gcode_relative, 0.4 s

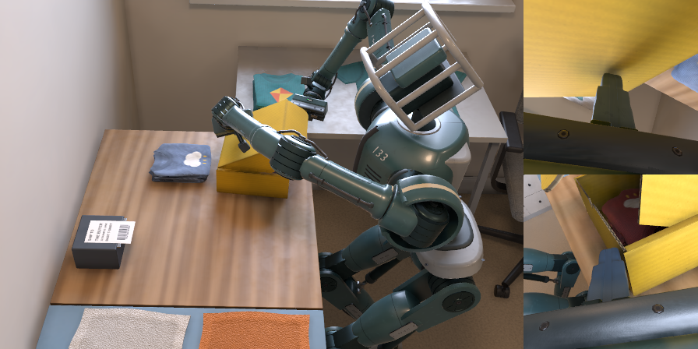R 272 -356 69, 37 87 -31, 92 -40 -1, 0. L 452 -260 132, -16 -60 -78, 96 8 -25, 0. Base. Camera 432 1168 1220, -3 -75 -66, -100 1 3

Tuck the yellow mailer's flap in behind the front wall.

T1 G91 G1 X7.6 Y-9.6 Z0.4 A0.1 B-0.1 C2.1 S0.0
T2 G91 G1 X0.0 Y0.0 Z0.0 A0.0 B0.0 C0.0 S1.1
